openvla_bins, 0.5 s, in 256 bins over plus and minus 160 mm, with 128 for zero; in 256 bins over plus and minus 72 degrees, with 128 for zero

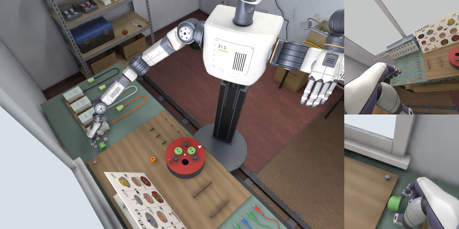R -412 169 1320, 30 78 55, -79 53 -31, 22, tips 15 20 124, 14 70 125, 7 44 63, -10 41 57, -22 40 52. L 462 -86 775, 7 58 81, 46 -74 49, 96, tips 15 12 123, 21 -106 124, 4 -106 125, -13 -107 122, -28 -104 102. Base. Camera 1177, -7 -58 -81

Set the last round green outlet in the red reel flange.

153 116 92 149 114 136 18 128 128 128 128 128 128 128 128 128 128 130 126 128 129 127 128 128 128 128 128 128 255 128 128 128 128 128 128 128 128 128 128 128 128 128 128 128 128 128 128
